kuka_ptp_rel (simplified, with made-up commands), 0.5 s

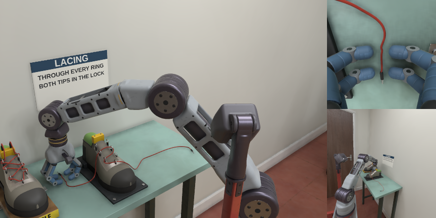R joints -46 37 75 0 69 -50, 768 469 -3, 0 -1 -100, -11 99 -1, 20, tips 19 -18 130, 18 18 130, -18 18 130, -18 -18 130. Torso joints 174. Base. Camera -189 696 697, 76 -51 -41, -55 -84 2

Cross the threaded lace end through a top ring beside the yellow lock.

GRIP(5.3)
SET_thumb({thumb_x 0.0, thumb_y 5.0, thumb_z -0.2})
SET_index({index_x 0.0, index_y -6.9, index_z -0.4})
SET_middle({middle_x 0.0, middle_y -6.9, middle_z -0.3})
SET_ring({ring_x 0.0, ring_y 6.5, ring_z -0.2})
